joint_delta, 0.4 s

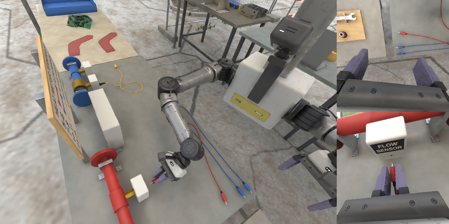R joints 89 17 -91 85 -145 82 86, 694 -59 79, 79 -19 -59, -24 -97 0, 14. L joints 115 56 -78 110 -78 94 28, 479 256 288, 37 -17 -91, -49 -87 -3, 94. Torso joints 178. Base. Camera 847 81 710, -50 -42 -76, -72 69 8

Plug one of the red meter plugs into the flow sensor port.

R496493499470498484491487 B500500500
